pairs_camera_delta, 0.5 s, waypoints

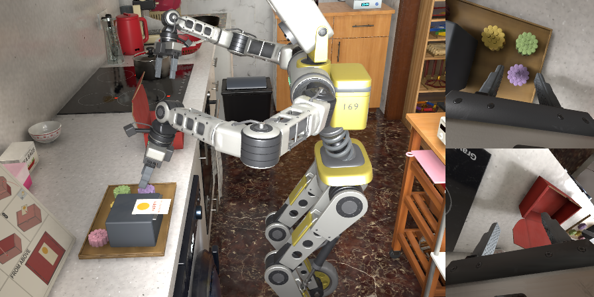R -218 -278 1625, -12 99 11, 72 16 -67, 76. L -216 80 1188, -39 83 41, -5 -46 89, 57. Base. Camera 684, -5 -88 -47

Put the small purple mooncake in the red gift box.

L: position x=+2 y=+35 z=+19 rotation rx=+0.4 ry=+0.1 rz=+0.7 | base forward=+0 left=+0 turn_left=+0.0
